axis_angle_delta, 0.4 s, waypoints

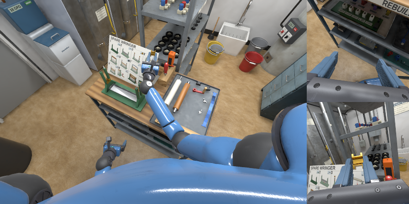R 709 -103 1177, 96 -28 8, -28 -96 -9, 27. L 334 193 822, 66 -13 -74, -27 -96 -8, 94. Base. Camera 97 -11 1682, 50 -8 -86, -16 -99 0

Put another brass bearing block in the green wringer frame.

right position: -6.4 6.4 -1.6; rotation: 0.50 0.76 -0.42 36.1; gripper: 0.0
left position: 0.0 0.0 0.0
base: 0.0 0.0 0.0
